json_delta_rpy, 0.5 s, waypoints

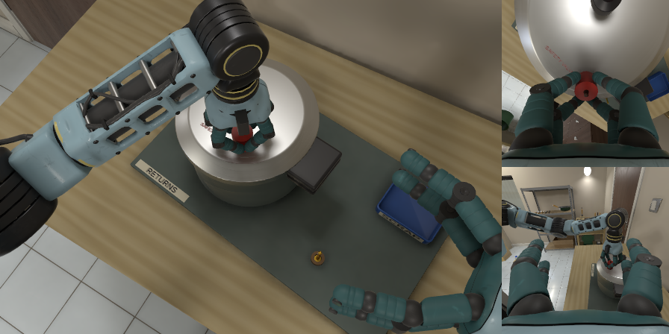R 475 -90 436, -1 100 -7, 100 1 -4, 112, tips 19 -66 131, 19 66 131, -19 66 131, -19 -66 131. L 588 134 213, 0 0 -100, 67 -74 0, 15, tips 19 17 131, 19 -14 131, -19 -7 131, -19 7 131. Base. Camera 344 -61 807, 32 24 -92, 52 -86 -5

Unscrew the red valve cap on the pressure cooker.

{"right": {"position": {"x": 0.3, "y": 0.3, "z": 0.0}}, "left": {"position": {"x": 0.5, "y": 0.4, "z": -0.6}, "grip": 0.15, "thumb": {"thumb_x": 0.6, "thumb_y": 1.7, "thumb_z": -0.7}, "index": {"index_x": 0.0, "index_y": -2.0, "index_z": -0.2}, "middle": {"middle_x": 0.0, "middle_y": 0.9, "middle_z": -2.2}, "ring": {"ring_x": 0.0, "ring_y": 0.5, "ring_z": -1.4}}}
